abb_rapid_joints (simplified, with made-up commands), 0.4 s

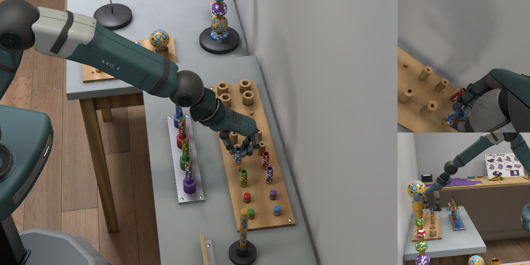R joints -15 22 102 19 0, 626 164 69, 0 0 -100, 97 25 0, 7, tips 15 34 124, 24 57 125, 6 57 125. Torso joints 491. Base. Camera 835 -831 1210, -20 65 -73, 96 27 -2
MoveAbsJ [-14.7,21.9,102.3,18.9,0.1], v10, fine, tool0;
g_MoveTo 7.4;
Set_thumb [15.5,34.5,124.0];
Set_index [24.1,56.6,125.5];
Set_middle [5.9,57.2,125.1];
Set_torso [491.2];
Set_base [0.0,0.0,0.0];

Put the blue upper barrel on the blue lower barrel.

MoveAbsJ [-19.3,12.0,106.7,24.2,-0.1], v300, fine, tool0;
g_MoveTo 0.0;
Set_thumb [16.0,41.8,122.1];
Set_index [23.1,52.3,123.9];
Set_middle [6.4,53.8,123.7];
Set_base [0.1,0.0,0.0];
